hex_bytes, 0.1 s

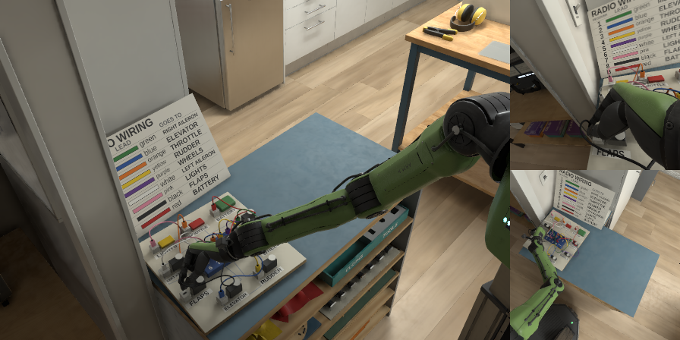R -220 979 713, -56 65 -51, -59 12 80, 0, tips 14 34 126, 17 52 126, 7 45 66, -10 42 59. Base. Camera 1941, -3 66 75, 100 4 0

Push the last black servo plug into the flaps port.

7E57FA80F8067E87E4FFF800800800800800800800800800800800800800800800
